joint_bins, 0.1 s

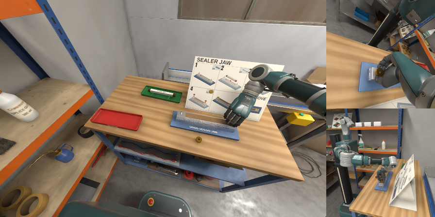R joints 98 48 -108 74 128 -103 -127, 499 -259 83, 0 0 -100, -89 46 0, 25, tips 14 27 124, 22 67 126, 4 66 126, -13 59 122, -28 61 109. Torso joints 602. Base. Camera 131 13 521, 65 14 -75, 21 -98 0

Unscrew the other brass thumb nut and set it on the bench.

129 137 128 133 136 144 157 75 128 128 128 128 128 128 128 128 128 128 128 128 128 128 128 128 128 128 128
